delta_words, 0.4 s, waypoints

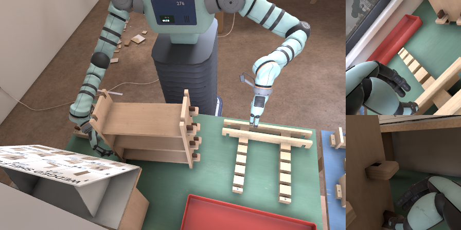R -382 814 441, 75 65 -14, -17 -2 -99, 21, tips 13 23 104, 18 56 105, 3 59 106. L 197 777 499, 0 100 1, 27 -1 96, 20, tips 13 -23 105, 18 -56 105, 4 -55 105. Base. Camera 1692, -12 81 58, 99 15 0

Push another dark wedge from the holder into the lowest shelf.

R left 79 up 34 away 135 tipaway 2 cw 2 close 1t500500500i500500500m500497499 L away 1 close 1t500500499i500500500m500500500 B500500500
